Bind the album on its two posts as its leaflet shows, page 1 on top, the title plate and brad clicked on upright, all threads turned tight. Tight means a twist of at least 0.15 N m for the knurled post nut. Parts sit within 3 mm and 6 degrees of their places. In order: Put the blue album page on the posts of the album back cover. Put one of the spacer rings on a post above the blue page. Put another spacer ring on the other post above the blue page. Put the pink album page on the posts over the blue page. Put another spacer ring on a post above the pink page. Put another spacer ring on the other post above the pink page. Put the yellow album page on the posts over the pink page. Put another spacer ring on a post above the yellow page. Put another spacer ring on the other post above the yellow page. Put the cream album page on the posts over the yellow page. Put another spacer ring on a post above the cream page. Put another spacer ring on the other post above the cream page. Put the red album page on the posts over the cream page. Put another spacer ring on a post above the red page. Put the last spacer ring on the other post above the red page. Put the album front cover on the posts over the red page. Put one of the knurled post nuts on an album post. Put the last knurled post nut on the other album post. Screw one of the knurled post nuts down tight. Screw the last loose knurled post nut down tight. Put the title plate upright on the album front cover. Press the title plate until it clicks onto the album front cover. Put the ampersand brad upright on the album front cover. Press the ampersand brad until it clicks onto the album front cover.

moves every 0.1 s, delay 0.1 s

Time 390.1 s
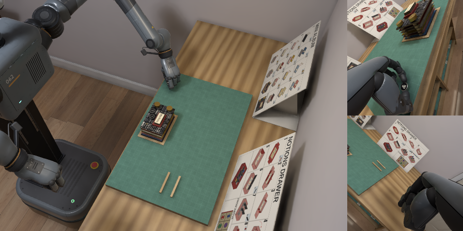C554 R418728359500600500598500480000t523544580i523547624m506544575r487541566e306679355 L497795512500600500452500588008t518471607i525436609m506456575r487460566e426692568

Lt500498500
Lt500501500i500501500
Lt500499499i500502499m500500498r500500499
Lt501497498i500504497m500500497r500500497
Lm500500497
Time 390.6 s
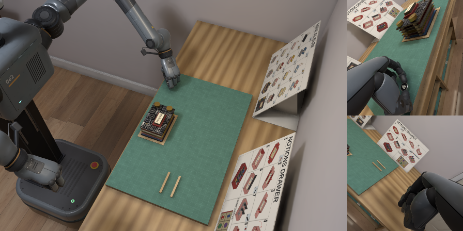C554 R418728359500600500598500480000t523544580i523547624m506544575r487541566e306679355 L497795512501600500452500588006t518470607i525438609m506456575r487460566e426692569

Lt500495498i499506498m500500497r500500497
R500500500 Lt500495499m500500497r500500497
Lm500500497
Lm500500497r500500497
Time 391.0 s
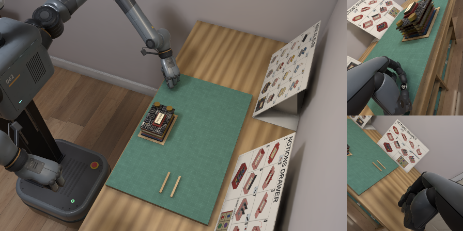C554 R418728359500600500598500480000t523544580i523547624m506544575r487541566e306679355 L497795512500600500452500588005t517469606i525439608m506456570r487460562e426692569

Lm500500497
L499496501m500500497r500499497
L499486500
L498473495t502495499m500500497r500499498
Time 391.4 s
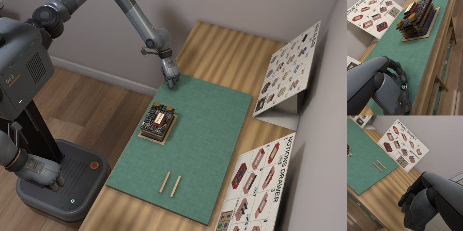C554 R418728359500600500598500480000t523544580i523547624m506544575r487541566e306679355 L497795512500600500452500588005t517469607i525440608m506456567r487459559e426692569

L497463488500499500500
L493463477
L490470466499499500500t501494498i499506498m500499499r500499499
L488480458499498500500
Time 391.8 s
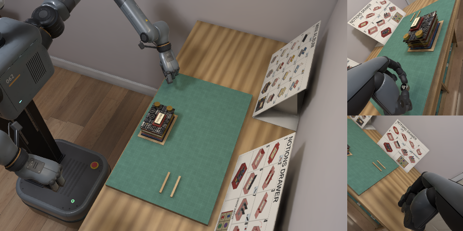C554 R418728359500600500598500480000t523544580i523547624m506544575r487541566e306679355 L495781507500600501451500587005t517469607i525440608m506456564r487458557e420688572

L487487454
L487491451500499500500e515497489
L486493451500498500500
L486493451499498500500
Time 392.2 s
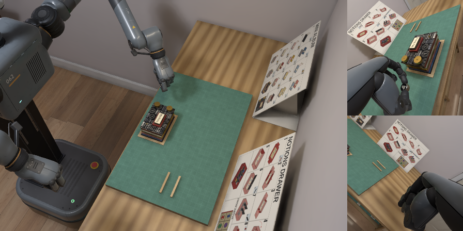C554 R418728359500600500598500480000t523544580i523547624m506544575r487541566e306679355 L489774488500600501449500586005t517469607i525440609m506455563r486457556e424687569

L486493452499498500500
L486493452
L486493452499498500500
L486495454e523502475
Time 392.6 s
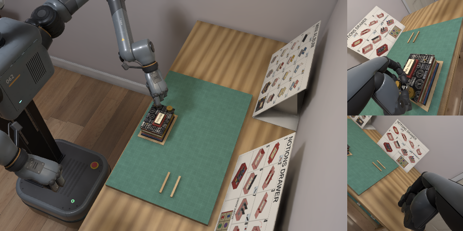C554 R418728359500600500598500480000t523544580i523547624m506544575r487541566e306679355 L483771466500600501447500585005t517469607i525440609m506455563r486457556e433688562

L487499457500499500500
L490506467500499500500
L494515481
L498515493
